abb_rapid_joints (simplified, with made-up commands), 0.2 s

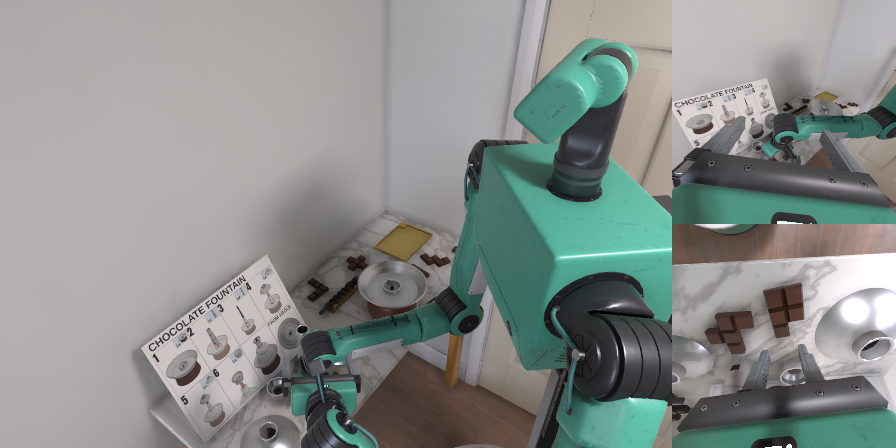R joints 6 -3 -17 89 -13 -86 50, 536 -145 58, 22 -15 -96, 56 83 0, 41. L joints 13 21 -20 118 -98 70 -53, 482 25 389, 10 -95 -29, -99 -7 -11, 110. Torso joints 856. Base. Camera 434 638 1163, -1 -81 -59, -100 5 -5
T_ROB_R: MoveAbsJ [6.2,-3.3,-16.7,89.2,-13.5,-85.9,50.5], v10, fine, tool0;
T_ROB_R: g_MoveTo 41.2;
T_ROB_L: MoveAbsJ [13.5,20.5,-19.8,118.2,-98.1,69.9,-53.1], v10, fine, tool0;
T_ROB_L: g_MoveTo 110.0;
Set_torso [855.5];
Set_base [0.0,0.0,0.0];

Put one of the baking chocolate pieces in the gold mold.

T_ROB_R: MoveAbsJ [5.0,-3.6,-17.2,89.4,-14.3,-85.3,51.2], v80, fine, tool0;
T_ROB_L: MoveAbsJ [13.5,20.5,-19.8,118.1,-98.2,69.9,-53.1], v10, fine, tool0;
Set_base [-0.1,0.0,0.0];
